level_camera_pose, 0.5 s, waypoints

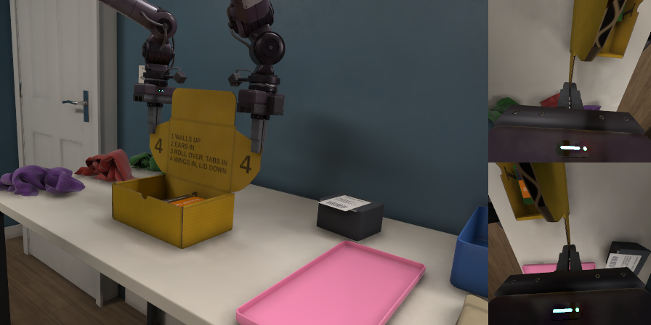R 37 123 815, -3 100 -4, 63 5 78, 2. L -243 123 1036, -3 100 -4, -61 -5 -79, 2. Base. Camera 330, 1 19 98, 100 -6 0
R509531454497600496563505578002 L439531509497600496439495421002 B500500500

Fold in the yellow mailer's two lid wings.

R504530450497600496586505550003 L436530503497600496472496404003 B501500500
